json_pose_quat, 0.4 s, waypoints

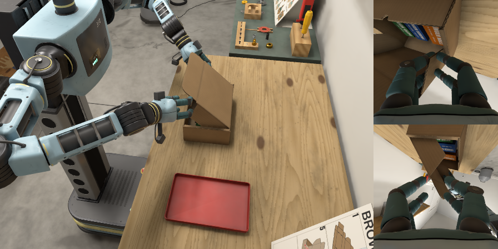R 432 -145 1051, 42 79 -45, -90 30 -31, 33, tips 19 -25 131, 19 24 131, -19 24 131, -19 -24 131. L 470 122 968, 66 -45 -60, 26 89 -38, 0, tips 18 8 131, 19 -7 131, -19 -10 131, -19 4 129. Base. Camera 575 -799 1675, -14 67 -73, 98 18 -2
{"right": {"position": [0.432, -0.145, 1.051], "rotation": [0.490, -0.563, 0.639, 0.186], "gripper": 0.033, "thumb": [0.019, -0.025, 0.131], "index": [0.019, 0.024, 0.131], "middle": [-0.019, 0.024, 0.131], "ring": [-0.019, -0.024, 0.131]}, "left": {"position": [0.470, 0.122, 0.968], "rotation": [0.383, 0.048, 0.893, -0.232], "gripper": 0.000, "thumb": [0.018, 0.008, 0.131], "index": [0.019, -0.007, 0.131], "middle": [-0.019, -0.010, 0.131], "ring": [-0.019, 0.004, 0.129]}, "base": [0.000, 0.000, 0.000]}

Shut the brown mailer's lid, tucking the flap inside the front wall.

{"right": {"position": [0.431, -0.109, 1.066], "rotation": [0.572, -0.703, 0.410, 0.103], "gripper": 0.023, "thumb": [0.019, -0.021, 0.131], "index": [0.019, 0.019, 0.131], "middle": [-0.019, 0.019, 0.131], "ring": [-0.019, -0.019, 0.131]}, "left": {"position": [0.470, 0.122, 0.965], "rotation": [0.373, 0.047, 0.897, -0.233], "gripper": 0.001, "thumb": [0.019, -0.005, 0.124], "index": [0.019, 0.019, 0.113], "middle": [-0.019, 0.015, 0.117], "ring": [-0.019, -0.007, 0.125]}, "base": [0.001, -0.001, 0.000]}
